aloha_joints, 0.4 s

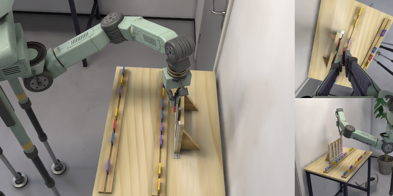R joints -6 111 74 75 72 110 19, 676 -313 282, -1 0 -100, -100 8 1, 5. Torso joints 619. Base. Camera 368 -939 1156, 20 59 -78, 95 -32 0
[-0.107, 1.931, 1.284, 1.315, 1.263, 1.926, 0.333, 0.04, 0.619, 0.000, 0.000, 0.000]

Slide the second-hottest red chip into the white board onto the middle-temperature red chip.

[-0.015, 1.907, 1.309, 1.215, 1.329, 1.922, 0.682, 0.00, 0.619, 0.000, 0.000, 0.000]
